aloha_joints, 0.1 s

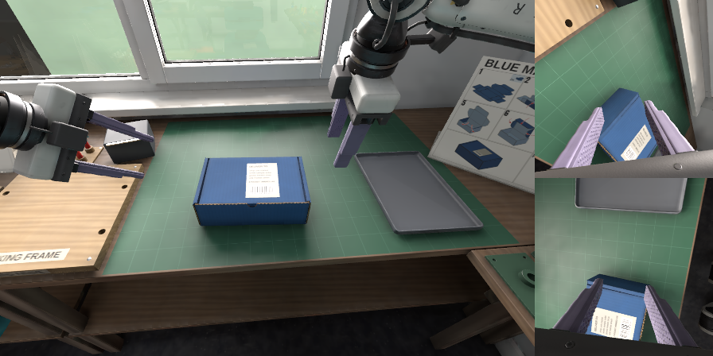R joints 111 38 -94 98 -84 90 -27, 513 -173 961, 24 -1 -97, -97 5 -24, 64. L joints 72 66 -59 114 -97 64 110, 541 215 940, 54 -42 -73, 68 -29 67, 64. Torso joints 255. Base. Head -5 43. Camera 152 -7 1229, 72 -6 -69, -8 -100 0
[1.250, 1.151, -1.022, 1.993, -1.692, 1.110, 1.915, 0.50, 1.945, 0.671, -1.645, 1.719, -1.474, 1.576, -0.473, 0.50, 0.255, 0.000, 0.000, 0.000, -0.081, 0.758]

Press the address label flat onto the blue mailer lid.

done
